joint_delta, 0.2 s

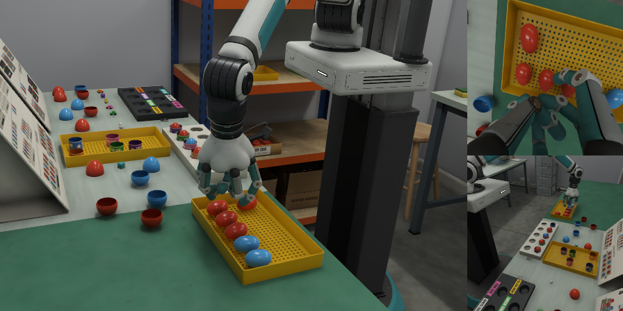R joints -44 59 68 -2 60 -10, 526 438 68, -7 -12 -99, 57 81 -13, 20, tips 0 29 98, 31 -10 147, 5 -12 114, -6 -11 115, -31 -10 147. Torso joints 714. Camera 815 1249 527, -32 -86 -39, -94 33 5

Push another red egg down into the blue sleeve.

R500504496506496504502t500499502i500499500m487499487r513498488l500500500
